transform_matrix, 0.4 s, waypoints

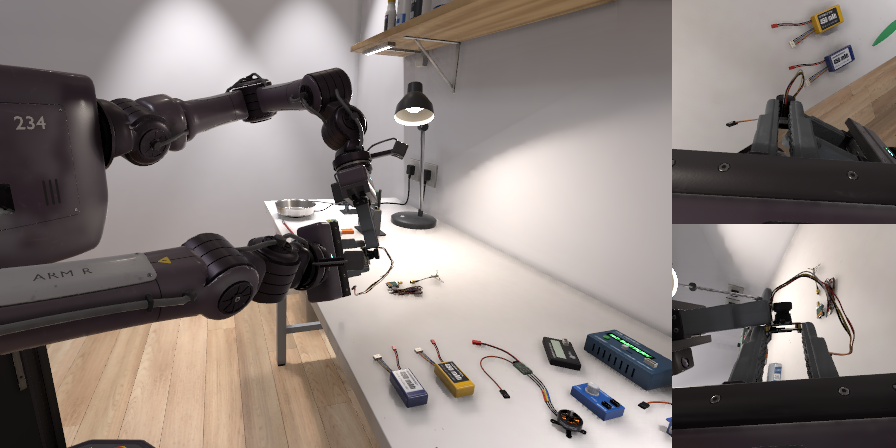R 495 319 882, 16 97 -20, 37 -25 -89, 31. L 505 347 904, 42 -24 -87, 23 -91 35, 9. Camera 728 -224 1114, -44 85 -29, 88 47 4
right matrix: 0.913 0.374 0.165 0.495 -0.071 -0.251 0.965 0.319 0.402 -0.893 -0.203 0.882; gripper: 0.031
left matrix: 0.877 0.226 0.424 0.505 0.348 -0.908 -0.235 0.347 0.331 0.354 -0.875 0.904; gripper: 0.009

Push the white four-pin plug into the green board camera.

right matrix: 0.913 0.374 0.164 0.494 -0.070 -0.251 0.965 0.318 0.402 -0.893 -0.203 0.882; gripper: 0.023
left matrix: 0.877 0.227 0.423 0.510 0.348 -0.907 -0.236 0.349 0.330 0.354 -0.875 0.905; gripper: 0.012
